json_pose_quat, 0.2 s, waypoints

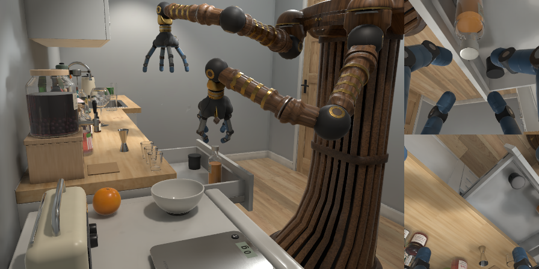R 693 -425 1230, 0 0 -100, 0 100 0, 195, tips 0 -110 179, 109 0 179, 0 109 179, -109 0 179. L 618 49 983, -14 -41 -90, 88 36 -30, 74, tips 0 46 179, 46 0 179, 0 -47 179, -46 0 179. Camera 1097 1228 1261, -33 -92 -22, -94 34 0
{"right": {"position": [0.693, -0.425, 1.230], "rotation": [0.001, 0.000, -1.000, 0.001], "gripper": 0.195, "thumb": [0.000, -0.110, 0.179], "index": [0.109, 0.000, 0.179], "middle": [0.000, 0.109, 0.179], "ring": [-0.109, 0.000, 0.179]}, "left": {"position": [0.618, 0.049, 0.983], "rotation": [0.051, 0.522, 0.823, -0.217], "gripper": 0.074, "thumb": [0.000, 0.046, 0.179], "index": [0.046, 0.000, 0.179], "middle": [0.000, -0.047, 0.179], "ring": [-0.046, 0.000, 0.179]}}

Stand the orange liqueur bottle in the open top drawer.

{"right": {"rotation": [0.000, 0.000, -1.000, 0.000]}, "left": {"position": [0.617, 0.049, 1.030], "rotation": [0.049, 0.523, 0.822, -0.220], "index": [0.047, 0.000, 0.179], "ring": [-0.046, -0.001, 0.179]}}
